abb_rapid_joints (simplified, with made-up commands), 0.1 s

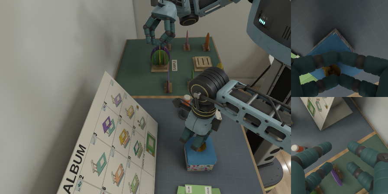R joints 40 38 -21 130 61 -102 104, 464 -136 261, 44 37 -82, 65 -76 0, 21, tips 19 -19 131, 19 19 131, -19 19 131, -19 -19 131. L joints 66 51 -76 113 74 -91 95, 427 180 90, 0 0 -100, -82 -58 0, 0, tips 19 6 108, 19 -7 109, -19 -8 108, -19 6 109. Torso joints 696. Base. Camera 612 460 600, -10 -70 -71, -97 22 -8
T_ROB_R: MoveAbsJ [39.6,37.8,-21.1,129.5,61.5,-101.7,104.1], v10, fine, tool0;
T_ROB_R: g_MoveTo 21.5;
T_ROB_R: Set_thumb [18.5,-18.5,130.6];
T_ROB_R: Set_index [18.6,19.1,131.1];
T_ROB_R: Set_middle [-18.6,18.8,131.1];
T_ROB_R: Set_ring [-18.6,-18.7,130.6];
T_ROB_L: MoveAbsJ [65.9,51.1,-75.8,113.5,74.3,-91.2,95.5], v10, fine, tool0;
T_ROB_L: g_MoveTo 0.0;
T_ROB_L: Set_thumb [18.6,6.4,108.4];
T_ROB_L: Set_index [18.6,-6.8,108.7];
T_ROB_L: Set_middle [-18.6,-7.6,108.3];
T_ROB_L: Set_ring [-18.6,5.5,109.1];
Set_torso [695.9];
Set_base [0.0,0.0,0.0];

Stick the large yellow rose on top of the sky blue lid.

T_ROB_R: g_MoveTo 21.7;
T_ROB_R: Set_index [18.6,19.3,130.5];
T_ROB_R: Set_middle [-18.6,19.8,131.0];
T_ROB_R: Set_ring [-18.6,-18.2,130.5];
T_ROB_L: MoveAbsJ [65.4,50.9,-76.1,113.5,73.8,-90.7,95.7], v30, fine, tool0;
T_ROB_L: Set_thumb [18.6,5.6,107.9];
T_ROB_L: Set_index [18.6,-5.2,107.7];
T_ROB_L: Set_middle [-18.6,-6.0,107.3];
T_ROB_L: Set_ring [-18.6,3.7,107.2];
Set_base [0.0,0.2,0.0];
